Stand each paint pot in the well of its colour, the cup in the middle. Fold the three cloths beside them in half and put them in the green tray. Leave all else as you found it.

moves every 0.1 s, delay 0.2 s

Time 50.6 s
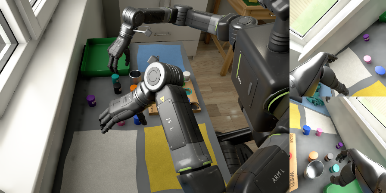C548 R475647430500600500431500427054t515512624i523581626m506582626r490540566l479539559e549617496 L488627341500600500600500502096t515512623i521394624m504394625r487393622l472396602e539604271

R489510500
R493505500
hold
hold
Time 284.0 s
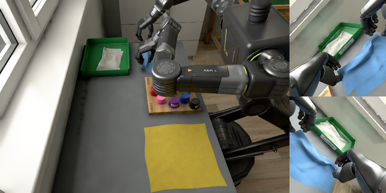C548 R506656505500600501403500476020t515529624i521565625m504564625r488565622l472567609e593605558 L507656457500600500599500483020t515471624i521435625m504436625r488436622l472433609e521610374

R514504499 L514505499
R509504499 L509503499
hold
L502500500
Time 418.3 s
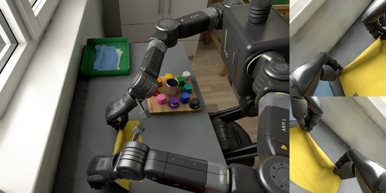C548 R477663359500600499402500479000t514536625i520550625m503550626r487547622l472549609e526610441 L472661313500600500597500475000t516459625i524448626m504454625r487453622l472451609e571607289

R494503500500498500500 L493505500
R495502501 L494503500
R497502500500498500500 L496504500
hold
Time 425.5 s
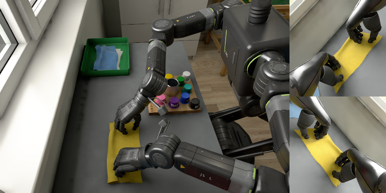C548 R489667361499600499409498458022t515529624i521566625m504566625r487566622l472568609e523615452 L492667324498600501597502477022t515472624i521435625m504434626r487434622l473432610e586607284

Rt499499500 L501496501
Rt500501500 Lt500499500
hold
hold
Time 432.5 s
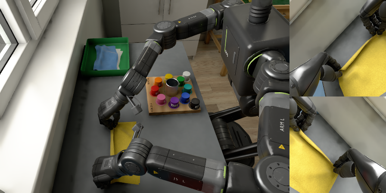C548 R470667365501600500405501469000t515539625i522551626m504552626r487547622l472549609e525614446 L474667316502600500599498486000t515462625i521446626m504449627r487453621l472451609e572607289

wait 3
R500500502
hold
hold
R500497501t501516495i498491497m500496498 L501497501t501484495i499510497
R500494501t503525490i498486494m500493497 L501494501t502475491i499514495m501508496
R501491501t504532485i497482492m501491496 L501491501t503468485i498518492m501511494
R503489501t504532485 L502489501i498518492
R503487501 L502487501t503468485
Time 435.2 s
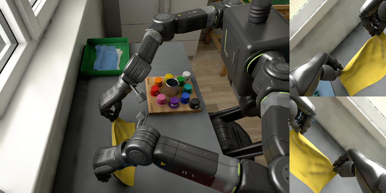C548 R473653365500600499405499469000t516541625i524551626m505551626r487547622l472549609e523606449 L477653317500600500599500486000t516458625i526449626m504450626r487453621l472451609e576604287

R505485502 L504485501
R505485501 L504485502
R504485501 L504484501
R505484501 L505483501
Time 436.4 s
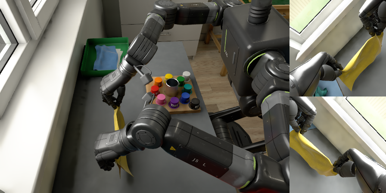C548 R478633367499600499405499469000t516541625i524551626m505551626r487547622l472549609e523593452 L482633319500600500599500486000t516458625i526449626m504450626r487453621l472451609e577600287

R501478515500501500500e501481510 L501479516
R501481519e499488513 L500481518
R500485522e498491518 L500484522
R499488525e497495522 L499487525
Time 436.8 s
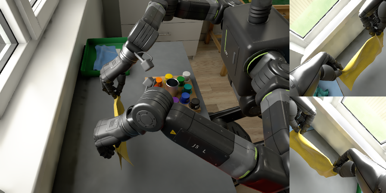C548 R478625371500600499405499470000t516541625i524551626m505551626r487547622l472549609e523587455 L482626323500600500599500486000t516458625i526449626m504450626r487453621l472451609e575597288

R499493527 L499492527
R499495529 L499495528
R499498530 L499497530
R499499530 L499498530
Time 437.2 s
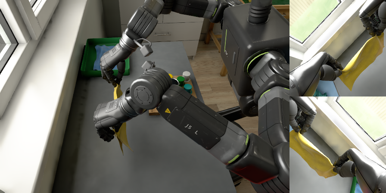C548 R477621382500600499404499470000t516541625i524551626m505551626r487547622l472549609e522584465 L481621333500600500599500486000t516458625i526449626m504450626r487453621l472451609e570595290

R499498530 L499498531500501500500
R499498531 L499498531
R499498532e501499526 L499498531
R499498532e502501527 L499498532
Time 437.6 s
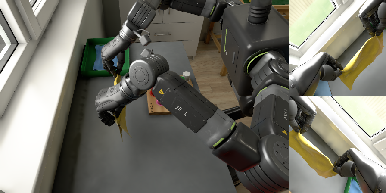C548 R476621396500600499405499470000t516541625i524551626m505551626r487547622l472549609e521586480 L480621347500600500599500485000t516458625i526449626m504450626r487453621l472451609e562593294

R499498532e502506527 L499498533
R499499533 L499498533
R498498533 L498498533
R498498533 L498498533
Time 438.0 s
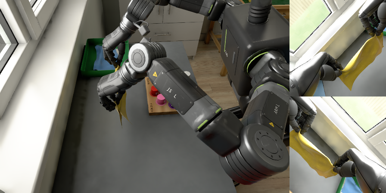C548 R475621409500600499405499470000t516541625i524551626m505551626r487547622l472549609e522587492 L479621361500600500599500485000t516458625i526449626m504450626r487453621l472451609e555591299

R499498533 L499498533
R499499534 L499498534e481493519
R499498534 L499498534e482491520
R499498534 L499498534
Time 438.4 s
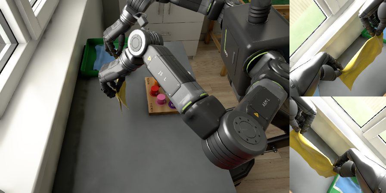C548 R474621421500600499405499470000t516541625i524551626m505551626r487547622l472549609e524589501 L478621373500600500599500485000t516458625i526449626m504450626r487453621l472451609e548590305

R499498533 L499499533
R498499533 L499499533
R498500533 L498499533
R499500533e513502523 L499499533
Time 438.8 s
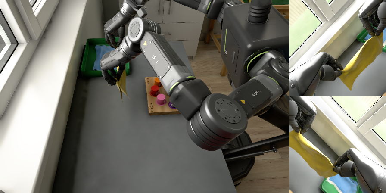C548 R473620436500600499405499470000t516541625i524551626m505551626r487547622l472549609e529591514 L477620388500600500599500485000t516458625i526449626m504450626r487453621l472451609e539586316

R499499533 L499499533
R499498533 L499499532e486494526
R499500532 L499499532e487494527
R499500531 L499499531e489495525
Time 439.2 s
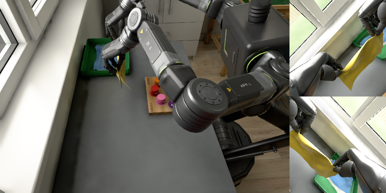C548 R472620450500600499405499470000t516541625i524551626m505551626r487547622l472549609e535592524 L476621402500600500599500485000t516458625i526449626m504450626r487453621l472451609e533584326

R499499531 L499499531
R499499530 L499500530
R499499529 L499499529
R499499529 L499499528
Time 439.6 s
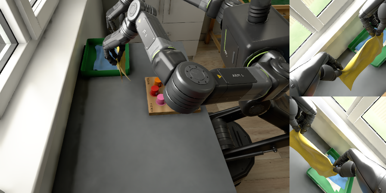C548 R472621462500600499405500470000t516541625i524551626m505551626r487547622l472549609e539594530 L476621414500600500599500485000t516458625i526449626m504450626r487453621l472451609e529583335

R499499528 L499499528
R499499527 L499499527
R499499527 L500499527
R499499526e512500510 L500500526e497496525
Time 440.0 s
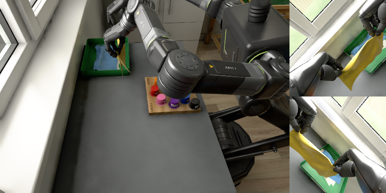C548 R471621476500600499405500470000t516541625i524551626m505551626r487547622l472549609e546596538 L474621428500600500599500485000t516458625i526449626m504450626r487453621l472451609e525582349

R499499525 L500500525e498496525
R499498524 L499498524
R499499524 L499498524
R499499523 L499499523
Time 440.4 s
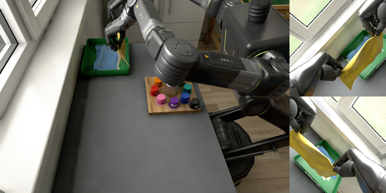C548 R470621487500600499405500470000t516541625i524551626m505551626r487547622l472549609e551597542 L474621439500600500599500485000t516458625i526449626m504450626r487453621l472451609e524581359

R500499522 L500500522
R500500521 L500500520
R500503519 L500503519
R499506516 L499506516
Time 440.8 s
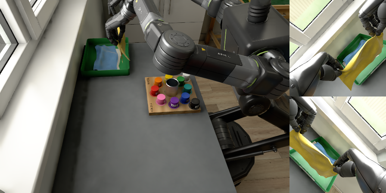C548 R469622497500600499405500470000t516541625i524551626m505551626r487547622l472549609e555598544 L473621448500600500599500485000t516458625i526449626m504450626r487453621l472451609e524582369

R499511512 L499511512
R499513508 L499514508
R499515504 L500515504
R500515501 L500515500
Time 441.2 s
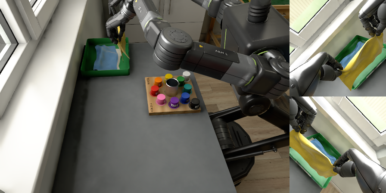C548 R469626502500600499405500470000t516541625i524551626m505551626r487547622l472549609e558600546 L472626454500600500599500485000t516458625i526449626m504450626r487453621l472451609e523585375

R500514499 L500515499
R500513499 L500513499e499504502
R500512499 L501512499
R501511499 L501510499
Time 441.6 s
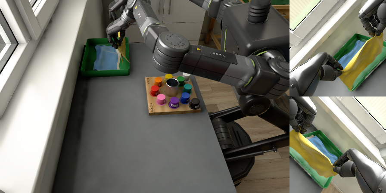C548 R468633503500600499405500470000t516541625i524551626m505551626r487547622l472549609e558602547 L472632455500600500599500485000t516458625i526449626m504450626r487453621l472451609e523588375

R501505499 L500506498
hold
hold
R501499499
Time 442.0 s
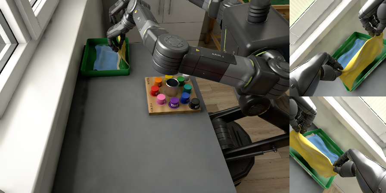C548 R468636503500600499405500470000t516541625i524551626m505551626r487547622l472549609e559603547 L472636455500600500599500485000t516458625i526449626m504450626r487453621l472451609e522589375

hold
hold
R501498498
R501498497 L502498497
hold
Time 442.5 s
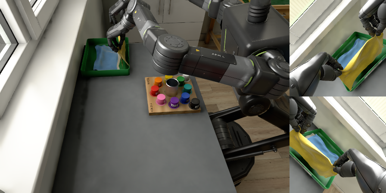C548 R468636503500600499405500470000t516541625i524551626m505551626r487547622l472549609e559604547 L472636455500600500599500485000t516458625i526449626m504450626r487453621l472451609e522589375

hold
hold
hold
hold
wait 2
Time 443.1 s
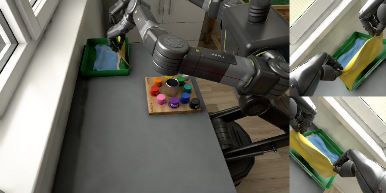C548 R468636502500600499405500470000t516541625i524551626m505551626r487547622l472549609e558604547 L472635454500600500599500485000t516458625i526449626m504450626r487453621l472451609e522589374

hold
R498499499 L498499499
R495500499 L494500498
R492501498e494497496 L491501498
R491501498 L491502498
R489501498 L490503498
R489504498 L489505498
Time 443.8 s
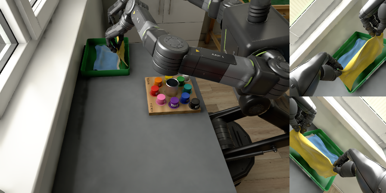C548 R465637502500600499405500470000t516541625i524551626m505551626r487547622l472549609e556603545 L469636454500600500599500485000t516458625i526449626m504450626r487453621l472451609e522590375

R488506498 L488506498
R488507499 L488507498
R488509498 L489509498
R489510499501499501500 L489510498
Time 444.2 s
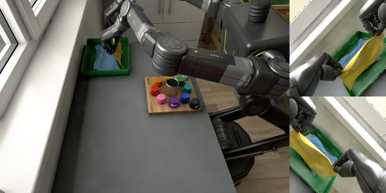C548 R460639502500600499405500470000t516541625i524551626m505551626r487547622l472549609e552604543 L464639454500600500599500485000t516458625i526449626m504450626r487453621l472451609e522592377

R488511498 L488511498
R488511498 L488511498
R488511498 L488512498500501501500
R488512499500500500500 L488512498
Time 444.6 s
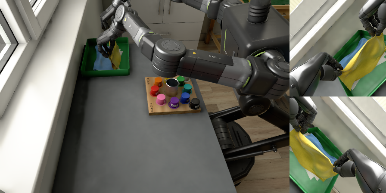C548 R455643501500600500405500469000t516541625i524551626m505551626r487547622l472549609e549605540 L459643453500600500599500485000t516458625i526449626m504450626r487453621l472451609e522595379

R488511498 L488511498
R488510498 L489511498
R489510498 L489510498
R490510499 L489509498
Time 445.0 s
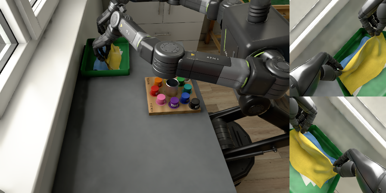C548 R450649501500600500405500469000t516541625i524551626m505551626r487547622l472549609e545607537 L454648453500600500599500484000t516458625i526449626m504450626r487453621l472451609e522599382

R490508498 L490509498
R490507499 L491508498
R491506498 L492507498
R493506499 L493506498
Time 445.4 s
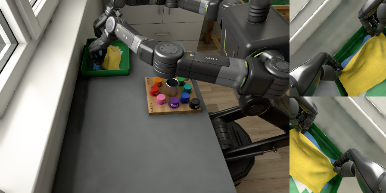C548 R444654501500600500405500469000t516541625i524551626m505551626r487547622l472549609e541610532 L448654452500600500599500484000t516458625i526449626m504450626r487453621l472451609e523603387

R494504498 L494504498
R495503499 L495503498
R497501499
hold
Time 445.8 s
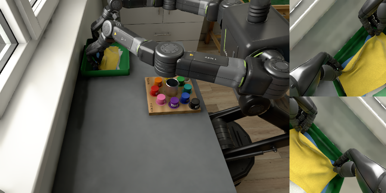C548 R441657500500600500405500469000t516541625i524551626m505551626r487547622l472549609e539611529 L444656452500600500599500484000t516458625i526449626m504450626r487453621l472451609e525605391

R501498499500499500500
L502499498
hold
R501499499r500501500
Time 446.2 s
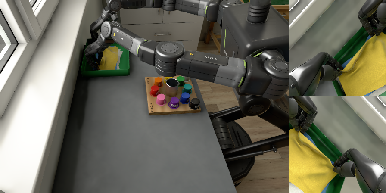C548 R440657500500600500405500469000t516541625i524551626m505551626r487547622l472549609e538611529 L444657452500600500599500484000t516458625i526449626m504450626r487453621l472451609e525605392

R500499499t501521491i496489495m499497497r500505500l499505500 L500499499t502481491i495509495m501503497r500495501l499495500
R498499499t500501497i497503499m499508499r499512500l499511501 L499499499t500500498i496496499m500491500r499486501l499489501
R497499499t499487499i497510499m499511500r500519500l499518501 L498499499t500514500i497487500m500487500r499483500l500483500
R497499499t500484500i499517501m500513500l500512500 L497499498t500518501i498485500m500488499r501488500
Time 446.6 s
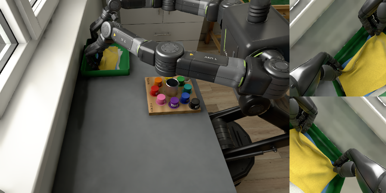C548 R440657500500600500405500468000t516541625i524552626m505552626r487549622l472552609e538611528 L443657452500600500599500484000t515457624i524447626m504449625r487450622l471448609e525606393

R497498498t500484501i499515500m500510501r501509500l500509499 L497498498t500516501i498487500m500489500r501491500
R496498498t500494500i499507500m500506500r501504500l501505499 L498498498t500507500i499495500m500494500l501495500
R497497498t500499500m500502500 L498498498t500501500
R498497499t500501500i500499500 L499497498i500501500
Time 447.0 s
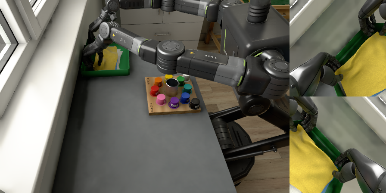C548 R438658500500600500405500468024t515527624i522567626m504565625r487566622l471566610e537611527 L441657452500600500599500484024t515473624i522433626m504435625r488435622l472434609e527606396

R499494499 L501495498
R501492499t500499500i500501500m500502500r500502500l500502500 L503491498t500501500i500499500m500498500r500498500l500498500
R504487499 L506487498
R508483499t500498500i500502500m500502500r500502500l500502500e503491506 L509483498t500502500i500498500m500498500r500498500l500497500
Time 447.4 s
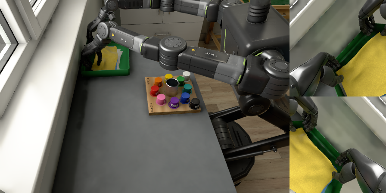C548 R436657500500600499405500468027t515526624i521568626m504567625r488568622l472570609e535611525 L440656452500600500599500484027t515474624i521432625m504432625r488432622l472430610e528605400

R513480498t500494500i500506500m500506500r500505500l500506500 L514481497t500506500i500494500m500495500r500495500l500494500
R519478497t500497500i500502500m500502500r500502500l500502500 L519478496t500502500i500498500m500498500r500498500l500498500
R525477495t500493500i500506500m500506500r500506500l500506500 L526477494t500507500i500494500m500494500r500494500l500494500e491483467
R528479494t500493500i500507500m500507500r500507500l500507500 L529479492500501499500t500507500i500493500m500493500r500493500l500493500e493483468
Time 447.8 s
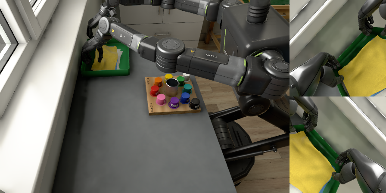C548 R439651500500600500405500468032t515523624i521570626m504571625r488571622l472573609e537608528 L443651452499600500599500484032t515477624i521429626m504429625r487429622l472427610e525603392

R520487495 L521487494
hold
hold
hold
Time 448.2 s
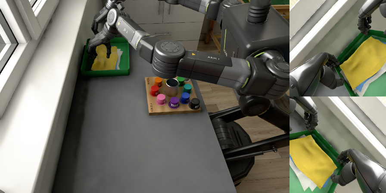C548 R449643498499600500405499468049t515515624i521579626m504579626r488579622l472582609e544605535 L453643450499600500599500483048t515485624i521421626m504421625r487421622l472418610e522596379

hold
hold
R502497499 L502497498
R502497499 L502498499
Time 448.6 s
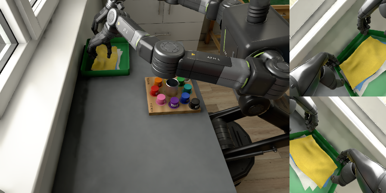C548 R448644498500600500405500468050t515515624i521579626m504580626r488580622l472582609e543605535 L452643450500600500599500483049t515485624i521421626m504421625r487420622l472418610e522597379

L502498499
R501498498
hold
hold
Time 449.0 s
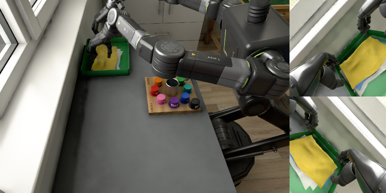C548 R449643498500600500405500468050t515515624i521579626m504580626r488580622l472582609e544605535 L453643450500600500599500483049t515485624i521421626m504421625r487420622l472418610e522596379

R505494499t500495500i500505500m500505500r500505500l501504500 L506492496t500505500i500495500m500495500r500495500l500495500
R509489499t500489500i500511500m500510500r500511500l501507500 L510485493t500511500i500490500m500490500r500489500l501493500
R512484499t500484500i500515500m500515500r500515500l501510498 L514479490t500516500i500485500m500485500r500485500l501490498
R513484499t500483500i500516500m500517500r500515499l500511496 L515478489t500517500i500484500m500483500r500483500l500488496
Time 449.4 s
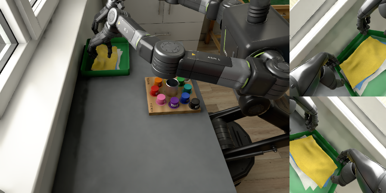C548 R450642498500600500405500468055t515512624i521582626m504582626r488583622l472585609e544604536 L454641449500600500599500483055t515488625i521418626m504418625r487417622l472415610e522595376

R514482499t500483499i500513500m500517500r500514500l500510496 L517476487t500517499i500484499m500483500r500484499l500489495
R516480499 L518476484r500489499l500492496
R519479499i500505499r500506500l499507497 L519476478500499500500i500495499l499493497e503483474
R521479498r500503500l499507496 L520478472l499494497e503485471
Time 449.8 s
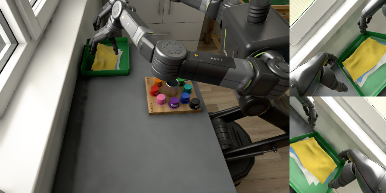C548 R455636498500600500405500468096t515491624i521602625m504604626r488602622l473596606e548602539 L460632444500600500599500483096t515509624i521397625m504397626r487396622l473403606e522590368

R524480498500502500500 L520482465500498500500l499495497e504490465
R526482497500503500500 L519489460500498499500e505496461
R528483496500504500500 L517493457500497499500e508497458
R530486496500505499500 L517494455500497499500e510498458
